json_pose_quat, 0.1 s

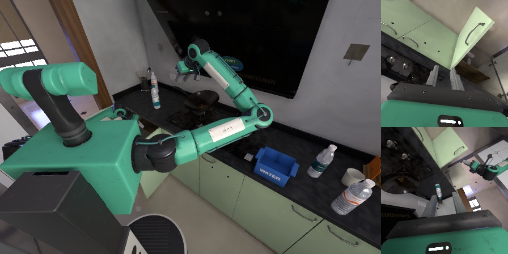R 509 -300 1355, 45 43 -78, -56 82 13, 40. L 569 20 999, 32 -30 -90, 34 92 -18, 30. Base. Camera -309 -359 1687, 78 2 -63, 0 -100 -3
{"right": {"position": [0.509, -0.300, 1.355], "rotation": [0.291, -0.260, 0.908, 0.152], "gripper": 0.040}, "left": {"position": [0.569, 0.020, 0.999], "rotation": [0.188, 0.151, 0.962, -0.126], "gripper": 0.030}, "base": [0.000, 0.000, 0.000]}

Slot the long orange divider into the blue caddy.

{"right": {"position": [0.509, -0.301, 1.354], "rotation": [0.291, -0.260, 0.908, 0.154]}, "left": {"rotation": [0.188, 0.151, 0.962, -0.124]}, "base": [0.004, -0.038, -0.039]}
